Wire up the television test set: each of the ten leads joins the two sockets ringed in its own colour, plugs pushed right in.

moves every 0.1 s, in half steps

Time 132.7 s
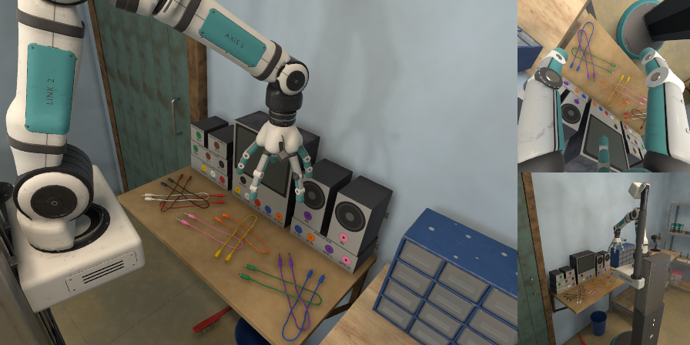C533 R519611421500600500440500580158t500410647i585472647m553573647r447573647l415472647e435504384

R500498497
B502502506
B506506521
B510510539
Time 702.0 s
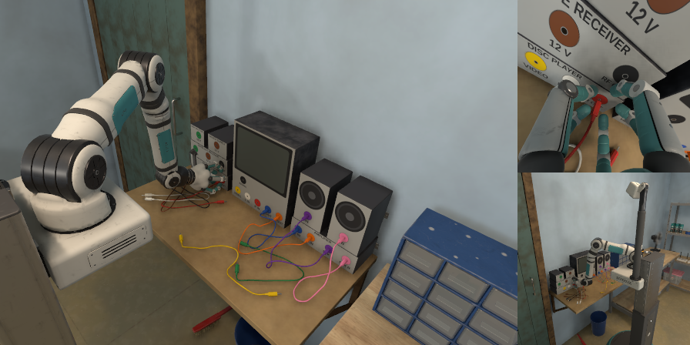C533 R471694537563542566560528425042t500472647i529491646m516523646r482524646l471491646e428569472

R495504491i501500501l502500500
R496512496i498501500
R499516499i497501500
R499516499
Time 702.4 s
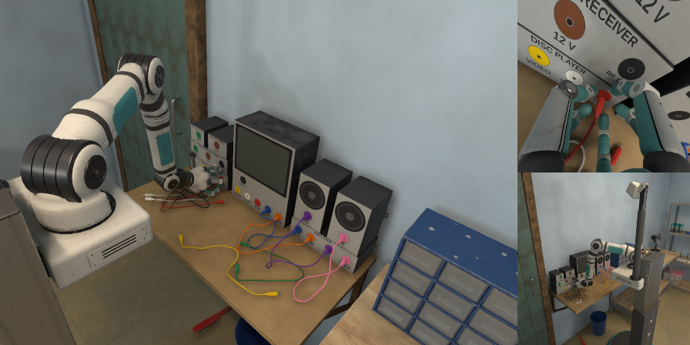C533 R471697537563542566560528425041t500472647i529491647m516523646r483524646l473491646e428571473

R499514499t500502500m499499500r501499500l501501500
R500508497i499500500r500499500l501500500
R500502497t500507497i491503496m494492496r505493497l509503496
Rt500502500i498500500m499499500r500499500l501500500
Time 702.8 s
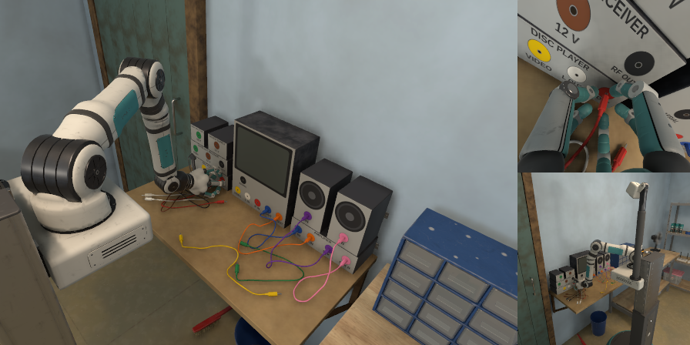C533 R471699537563542566560528425036t500475646i526492646m515521646r484522646l475492646e428573473

R501498499t500503501i497501501m498498501r502498501l503501501
Rt500502501i499500502m500499502r501499502
Rt500505500i496501501m498497501r502497501l503501501
Rt500506500i495502500m497496500r503496500l505502500
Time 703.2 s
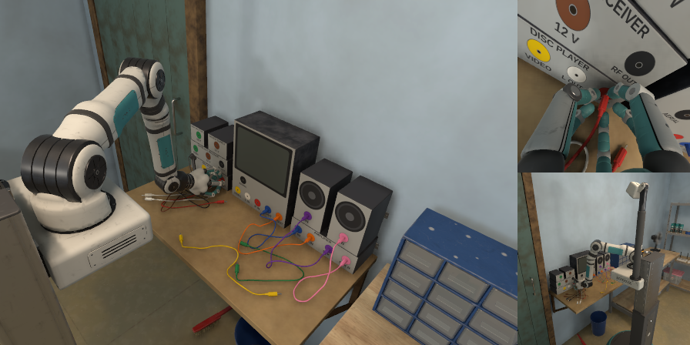C533 R471699537563542566560528425029t500479647i522493647m513518647r486519647l478493647e428573473

Rt500505500i494502500m497496500r503495500l505502500
Rt500505500i494502500m497495500r503495500l505502500
Rt500505500i494502500m497495500r503495500l505502500
Rt500505500i494502500m497495500r504495500l506502500
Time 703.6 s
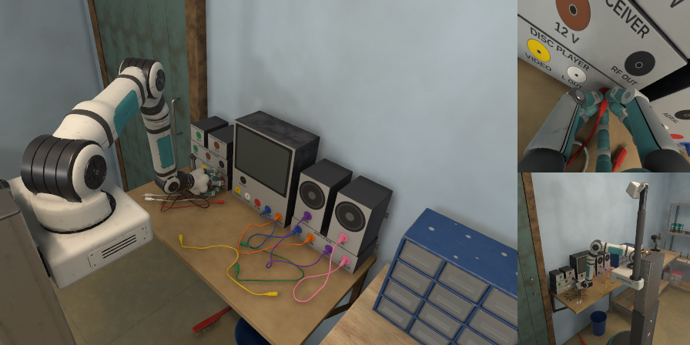C533 R471699537563542566560528425017t500485647i516495647m510513647r489514647l483495647e428573473

Rt500505500i494502500m496495500r504495500l506502500
Rt500506499i494502499m496495499r501499499l501500499
Rt500502499i496501498m498497498r502496498l504501498
Rt500512493i483505489m490486489r511484489l518506489
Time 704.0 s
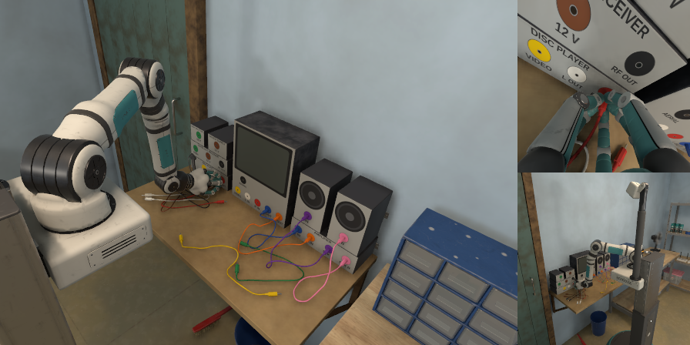C533 R471699537563542566560528425011t500488648i512496648m507510648r491513648l485495647e428573473

Rt500518487i474508480m484478480r517476480l528509480
Rt500519487r517477480
Rr516477481
Rt500520486i472509478m483477478r517475478l528510479
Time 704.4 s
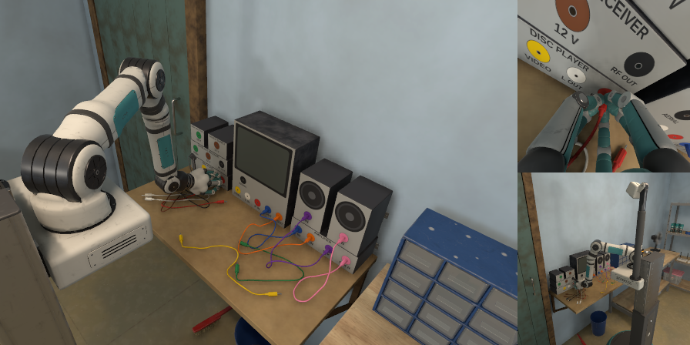C533 R471699537563542566560528425007t500490646i510497646m507509646r493511647l488496646e428573473

Rt500522484i470510475m481474475r519473475l531511476
Rt500525482i467511471m480472471r520470471l533512472
R500500497
R503498500t500524482
R507498504
R511498509
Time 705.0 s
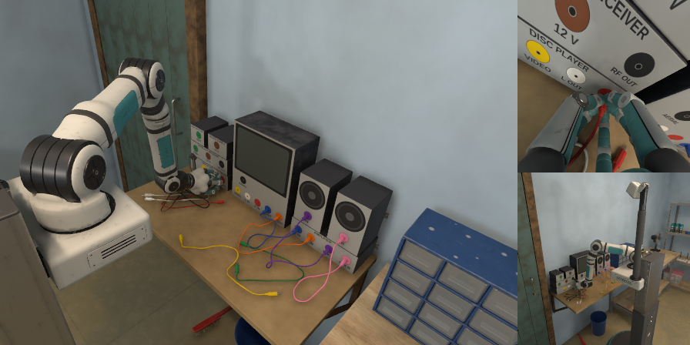C533 R471699537563542566560528425007t500490646i510497646m506509646r493511646l488496646e428574473

R514498512
R515498513
R518498516
R521498519
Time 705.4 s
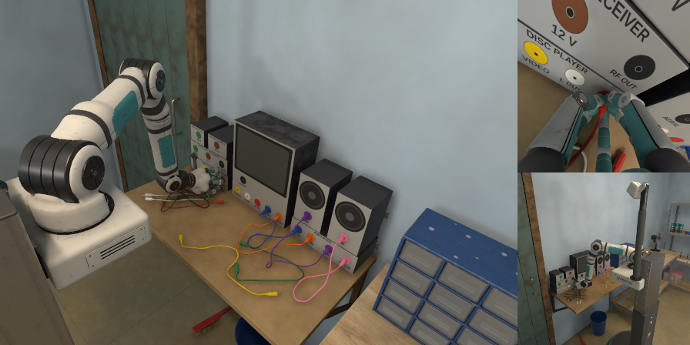C533 R472699539562542566560528425007t500490646i510497646m506509646r492511647l488496646e429574473

R521500519
R518498516r521471471l534511472
hold
hold
R514498512
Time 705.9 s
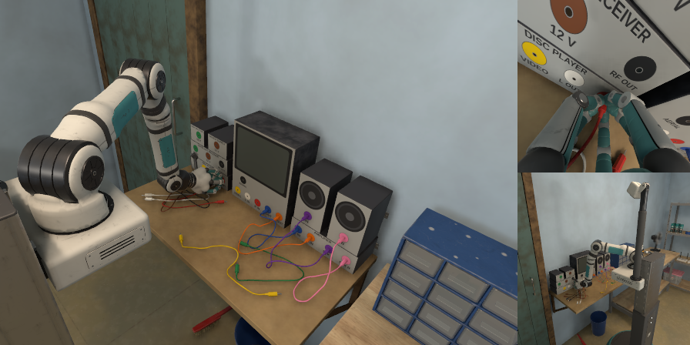C533 R472699539562542566560528425007t500490645i510497646m506509646r492511647l488496646e429574473

R510498507t500518488i474508480m484478480r517476480l527509480
R507498504t500507496i490503494m494492494r506491494l510503494
R506498503t500499500i500501500m499500500r499500500l500501500
R504498501i501500500m500501500l499500500
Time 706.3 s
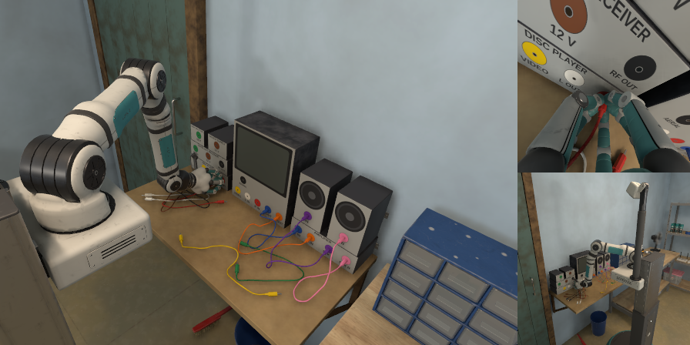C533 R472699538562542566560528425009t500489646i511497646m506510646r491512647l487496647e429574473

R503498500r500500499
R501498499t500500499i501500499m500500499r500500499l500500499
Rt500497499i502499499m502502499r499502499l498499499
R499494496t500492499i507497499m504505499r497505499l494498499
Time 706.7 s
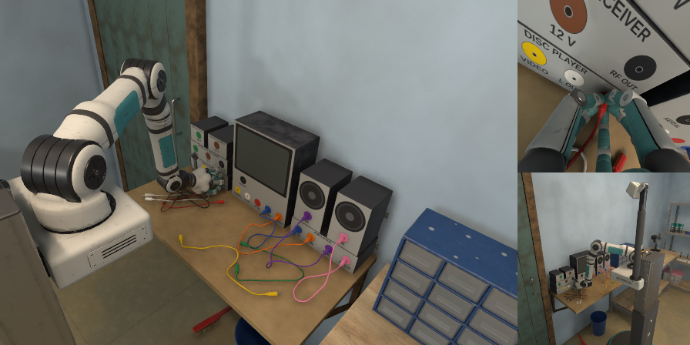C533 R472699539563542566560528425013t500487645i512497646m507511646r490514647l485495647e429574473

R496490493t500487500i512495500m508509500r494508499l490497499
R495484491t500487501i513495501m508510501r493509500l489497500
R493478490r495506501l493498501
R489470486499500501500i505499501r498503501
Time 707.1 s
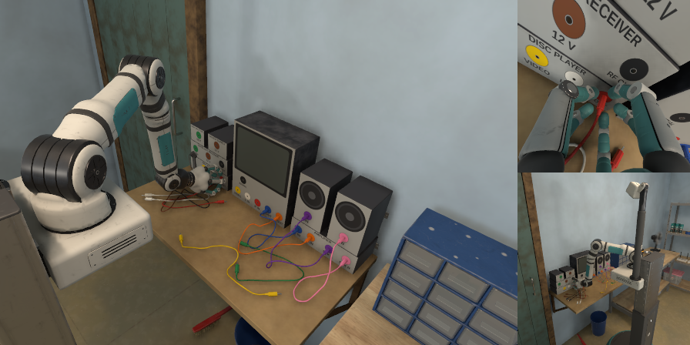C533 R471696537563542566560528425037t500473646i525492646m515521646r484522646l475492646e428571473

R485464481497500503500t500501501i500500501m500500501r500499501l500500501
R475456480494500506500t500505498i493502497m495494497r504494497l507502497
R468454481491500508500t500501500i499500500m500499500r501499500l501500500
R468464487488500511500
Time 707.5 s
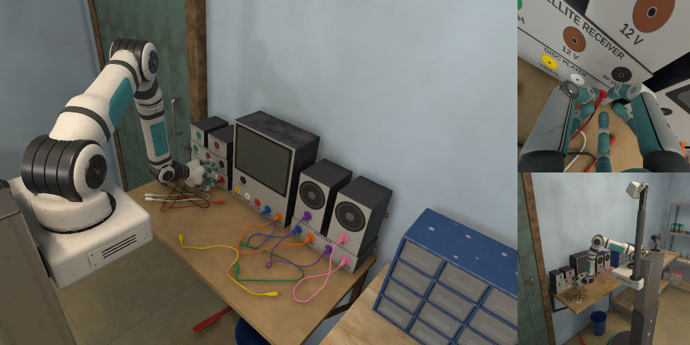C533 R466688533561547564559527424032t500476645i522492645m513519645r486519645l478493645e425559469

R475478491488500511500m502502501
R487488496493500507500i501500501
hold
R500498497
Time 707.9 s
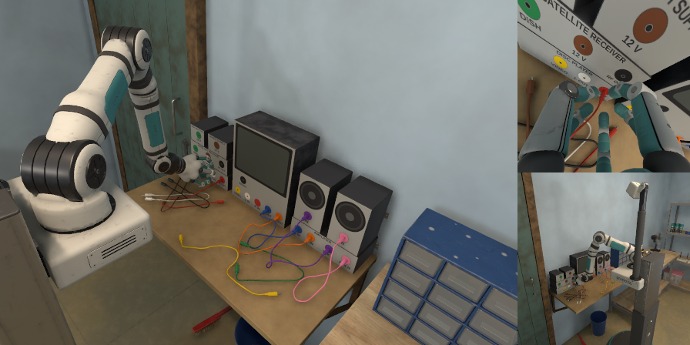C533 R462685533558554561558526423036t500474646i525492647m515521646r485521647l475492647e423553467

hold
hold
R500498494501504501500t500503500i497501500m498498500r502497500l503501500
R500500492500508503500t500506500i493502500m496495500r504494500l507502500
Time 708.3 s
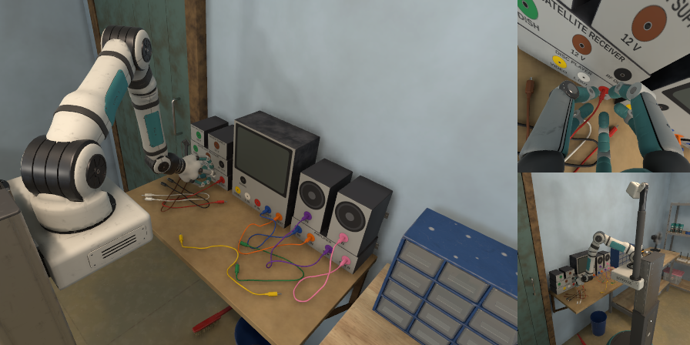C533 R462686532559554560556526421034t500475646i524492647m515520646r486520647l476492647e423553467

R499504479494516506500t500509500i495502500m494493500r503496500l505502500
R498508466491526508500t500504501i495502500m497496501r503495500l505502500
R497510453491536511500t500504500i495502500m497496500r503496500l505502500
R497514445491542514500t500503499i494502498m497496498r503495498l506502498
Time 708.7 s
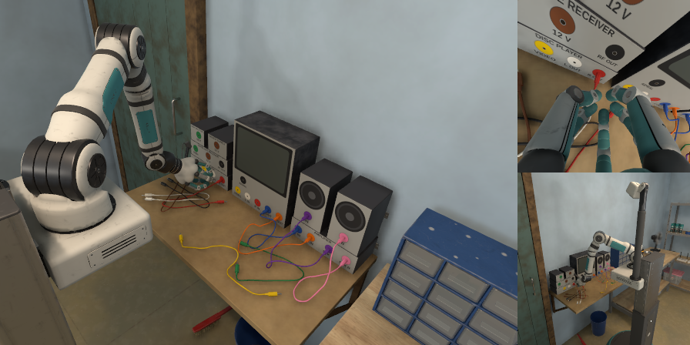C533 R462688524566562543535525410020t500482647i517495647m510514647r489514647l483495647e420552467

R497518442491542517500t500512494i483505491m490486491r510486491l516505491
R500522445491540517500t500501499i498500499m499499499r501499499l501500499
R499526456494534514500t500506497i491503495m495493495r506492495l509503495
R499528467497528511500t500496502i505499503m503504503r497504503l495499503
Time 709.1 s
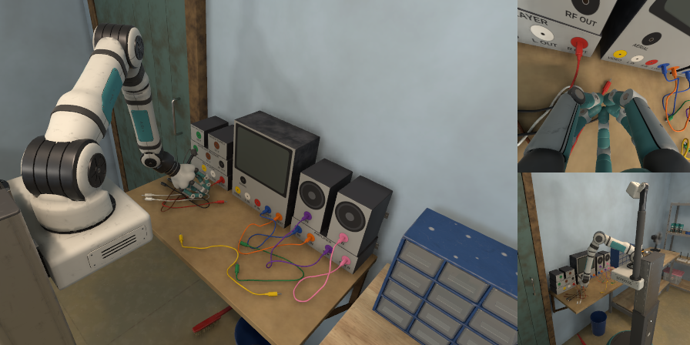C533 R461694513567571521506522403007t500487644i510496644m506509643r493509644l490496643e418552467

R499520482498516507500t500500501i499501500m499499500r501499500l501501500
R502512490499508501500t500499501i500500501m500500501r500500501l499500501
R500504494t500499502i503499502m502502502r499502502l497499502
R500498497500500500500t500499501
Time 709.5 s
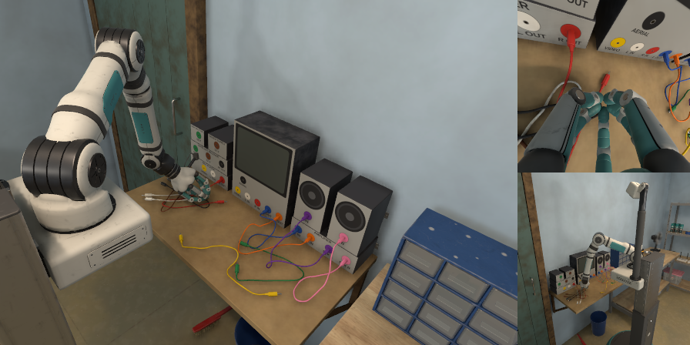C533 R461697511567573516500521402012t500485646i513496646m508511646r492511646l487496646e418555468

hold
Rr499501500
hold
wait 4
R511500500
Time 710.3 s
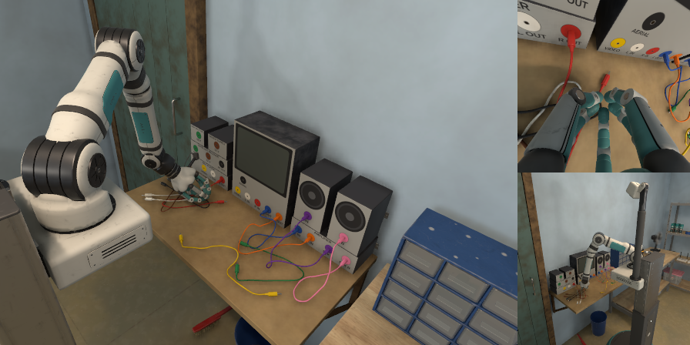C533 R462697511567573516500521402015t500485646i515495647m509512647r491512647l485495647e418554468

R520500503
R525500506
R527502505
R528504503
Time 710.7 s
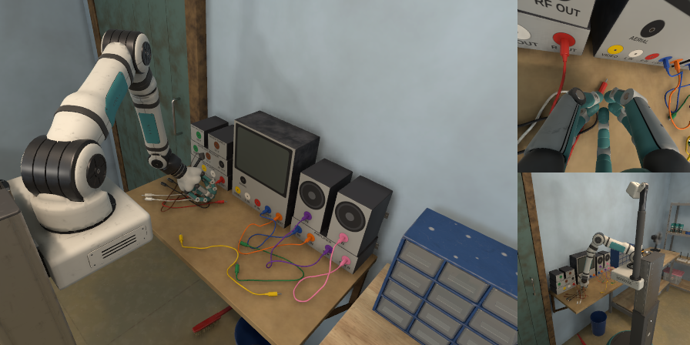C533 R468698513567573516500521402015t500485646i515495647m509512647r491513647l485495647e422556468

R528506506
R527506508
R527506505500498500500
R524508505
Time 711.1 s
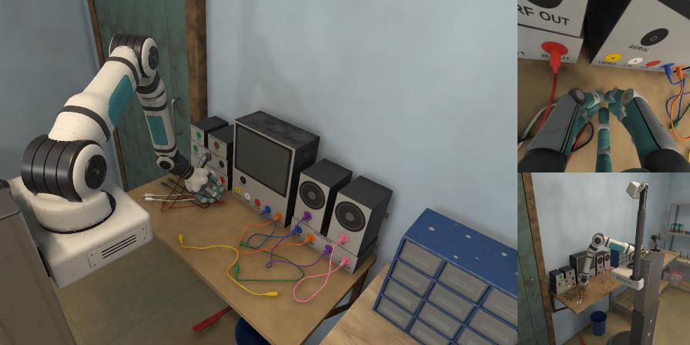C533 R474699515566573516501521402015t500485646i515495647m509512647r491513647l485495647e426558469

R518510502
R511510500
R506512500
R501514499
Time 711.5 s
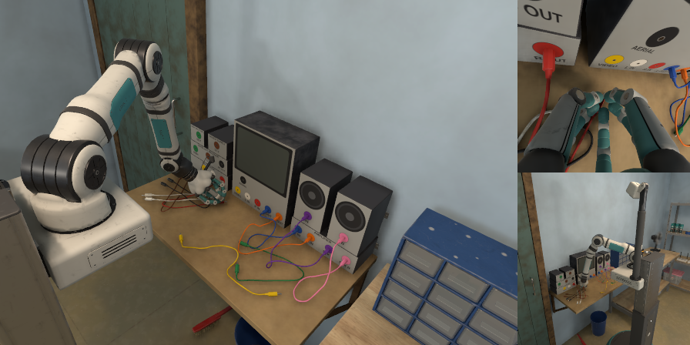C533 R476703516566573517501521402015t500485646i515495647m509512647r491512647l485495647e428561470

R500516497
R500514497
R500514497l499502500
R500512497r497499501
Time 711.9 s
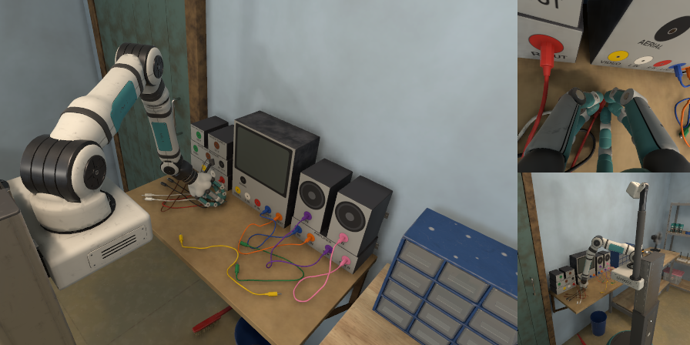C533 R476705516567573517501521402014t500485646i515495647m510512647r495513645l488493645e428564471

R501512496r495499501l497504501
R501510496l496504502
Rl495505502
Rr492500503
Rr491500503l494506502
hold
R501508496r490499503l493507503
Rr489499503
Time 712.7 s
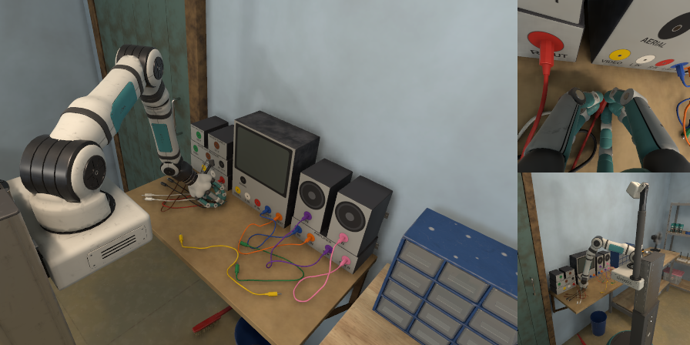C533 R476706516567573517501522402015t500485647i515495647m510512647r496514646l488492646e428565471

R501510496l492508503
Rr488498503l491508503
Rr487498503l490509503
Rr486498503
Rl489510503
Rr485498503
Rr484497503l488511503
R501504496l487512503
R501498496r483497503
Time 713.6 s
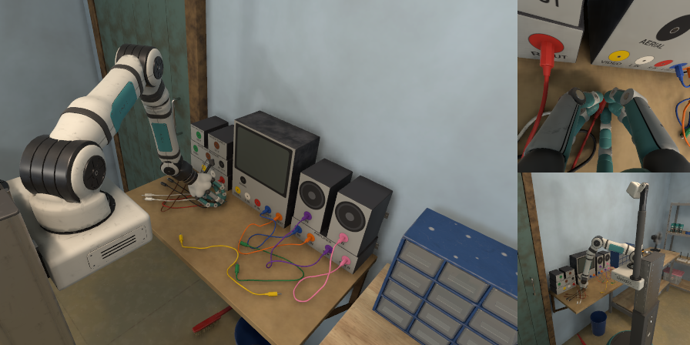C533 R476705516567573517501522402016t500485647i515495647m510513647r493515647l485494647e428564471

R501490496r483496502l488512502
R499480493r484494501
R497468486499496501500r487493500l494511500
R498456477500492500500r492491499l499510499
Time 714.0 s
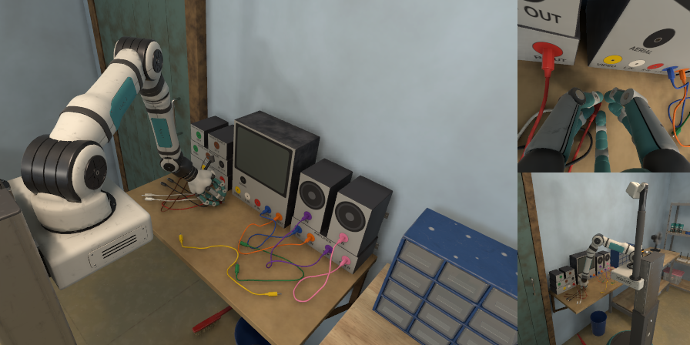C533 R476700515566573518503521402023t500485647i515495647m510513647r480518651l472497651e429560469

R509452463500484500500r497488497l505510497
R521456449500478500500r499486495l508511495
R531470443501474499500r502485494l511511494
R535486444501472499500r503484493l513510493
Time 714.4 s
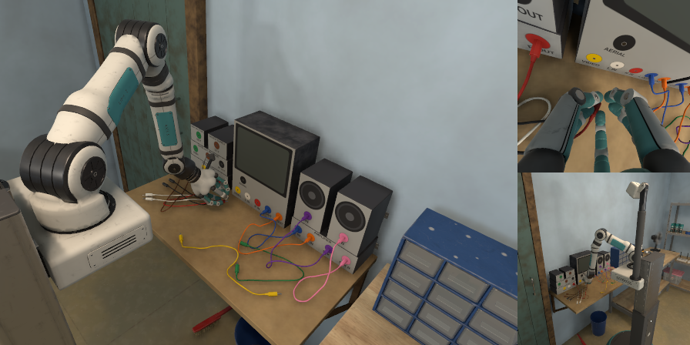C533 R481692504562572529520521404023t500485647i515495647m510513647r480517650l473496650e434549463

R541496447500472500500r505484493l515510493
R545502451500472500500r506484492l515510492
R550506457501470499500r506484492l515510492
R557508467501470499500r507484492l513511492
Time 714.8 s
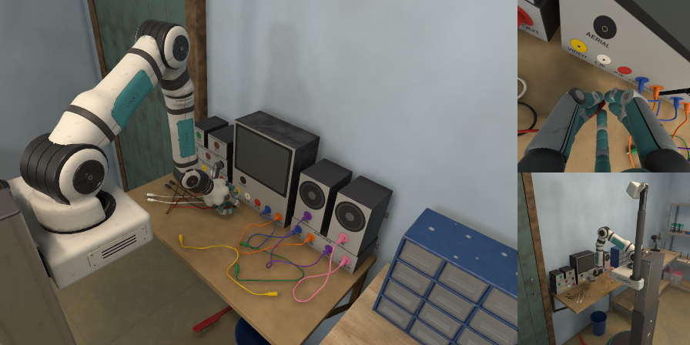C533 R491693495555572542541521411019t500485647i515495647m510513647r484514648l487494646e448547457

R564510486500474500500r507484491
R566512506500478500500r504494496l501503499
R555510519501486499500r502500500l495499503
R539506523501492499500r502502501l493497504
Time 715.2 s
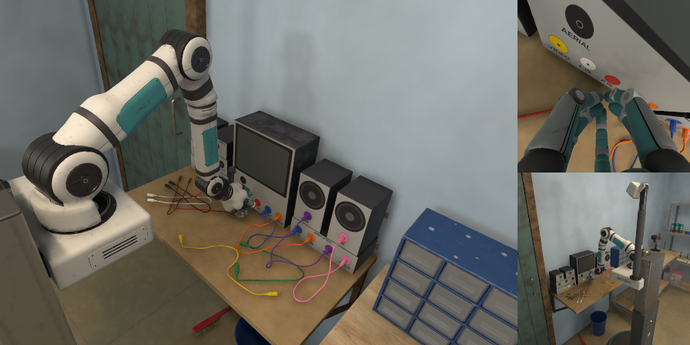C533 R504696498549572550553521418016t500485646i515495647m510513647r488510647l491497644e461550451

R522502517r502502500
R511498509500498500500r503502500
R504498501
hold
hold
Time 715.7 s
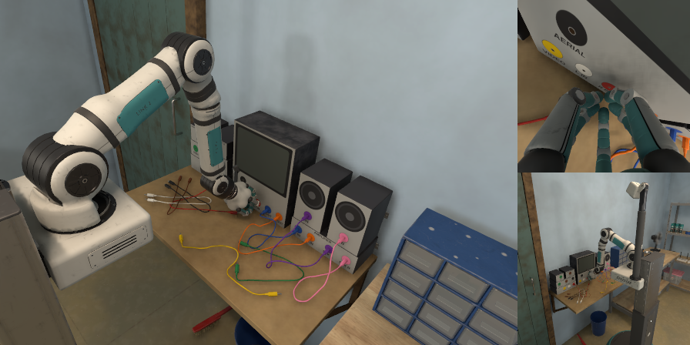C533 R506696500548572550554521418015t500485646i515495647m510513647r491513647l486495646e463552451

hold
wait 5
R499492496500498503500t500496501i503499500m501503500r498503500l496499501
R497484494498498507500t500493501i507498500m503505500r496505500l493498501
R493478493491494514500t500494500l494498500
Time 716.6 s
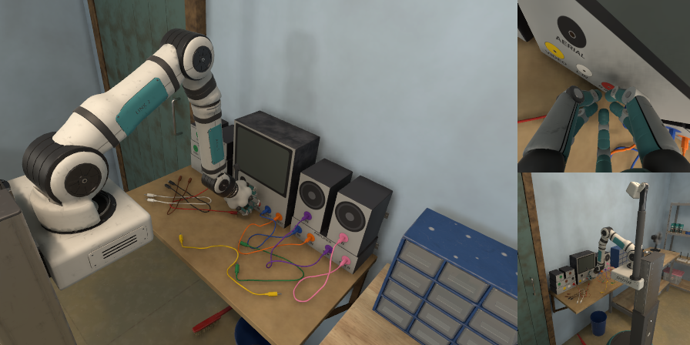C533 R506694499544574550554522419023t500480647i518494647m511516647r489516647l482494647e463550449

R486474488484490521500
R482474484477486525500
R478480480468482525500
R478486477461482518500
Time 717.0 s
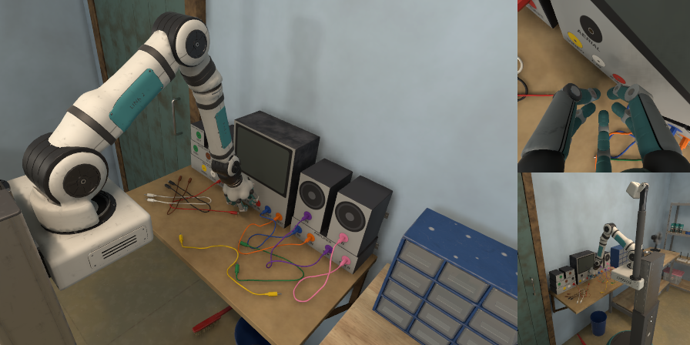C533 R501690496525589537560515422028t500478647i521493647m513518647r487518647l479493647e461540443

R478490480457480510500
R476498484456478509500
R478506485456480506500
R482518487463484505500
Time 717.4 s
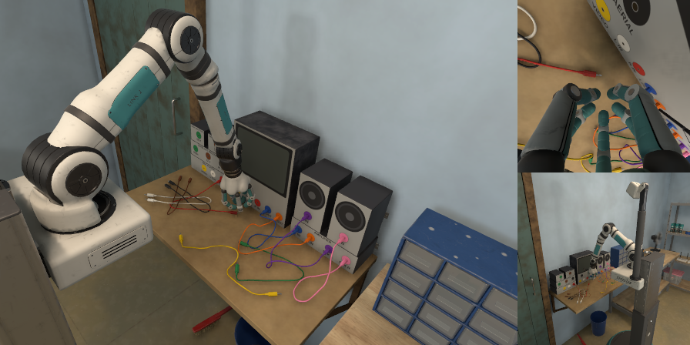C533 R496691492517598509571494430028t500478647i521493647m513518647r487518647l479493647e457539446

R487524490472490505500
R494520494483494505500
R499510496
R499504496499500501500
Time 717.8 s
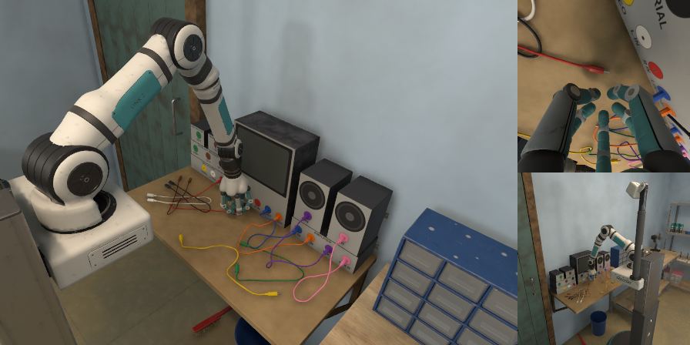C533 R495695491514599499574489434028t500478647i521493647m513518647r487518647l479493647e457544449

hold
hold
hold
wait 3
R497500506500498500500
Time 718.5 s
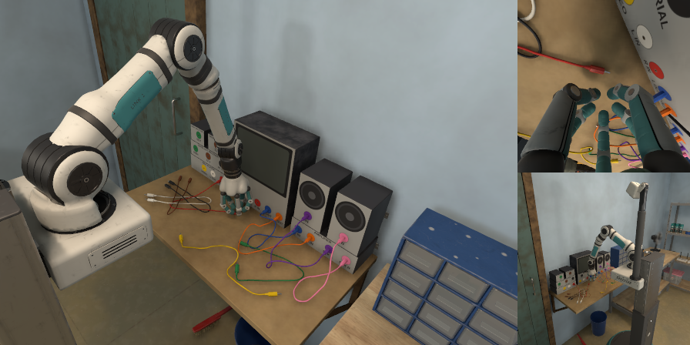C533 R494695491514599499574489434028t500478647i521493647m513518647r487518647l479493647e457544450

R493502515
R490504521
R488508520500498500500
R490510521
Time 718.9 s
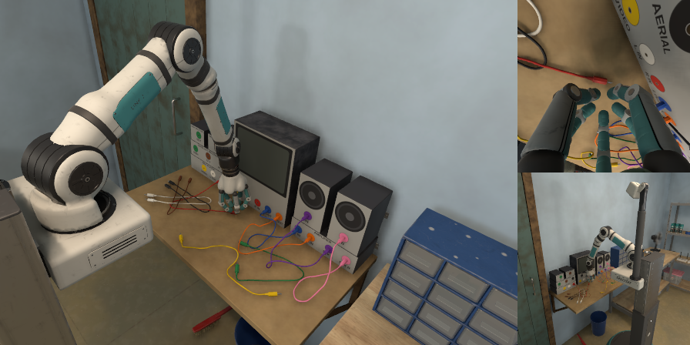C533 R492697496514599499575489435028t500478647i521493647m513518647r487518647l479493647e456547452

R490512521501498499500
R490516518
R491518514500498500500
R496520510
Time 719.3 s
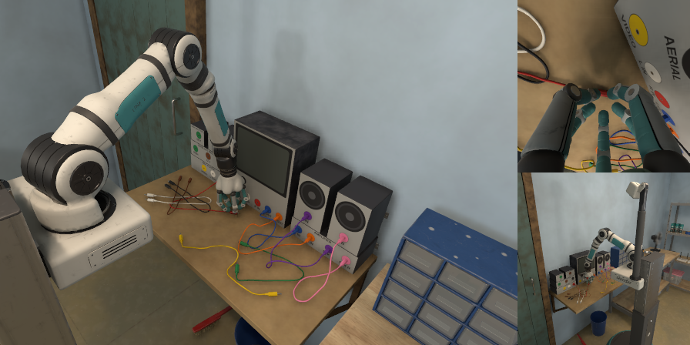C533 R490701500514599499576488436028t500478647i521493647m513518647r487518647l479493647e455551455

R499522504
R500520500
R499516499
R500514497
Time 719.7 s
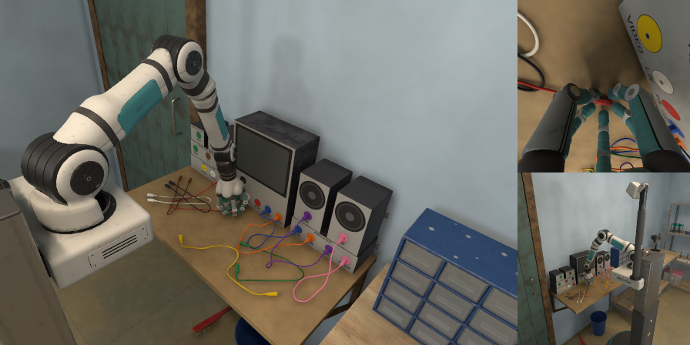C533 R490706501514599499576488436028t500478647i521493647m513518647r487518647l479493647e456555457

R500514497
hold
R497506494500500500500
Rt500503501i496501500r503497500l503501501
